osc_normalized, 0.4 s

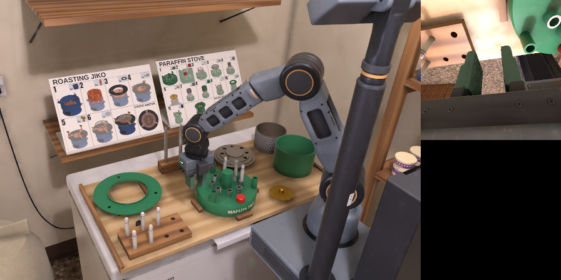R 386 264 155, 1 0 -100, 0 -100 0, 28. Base. Camera -493 789 925, 72 -47 -52, -52 -85 5

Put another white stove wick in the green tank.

[-0.020, 0.541, -0.098, 0.001, 0.008, 0.000, 0.40, 0.000, 0.000, 0.000]
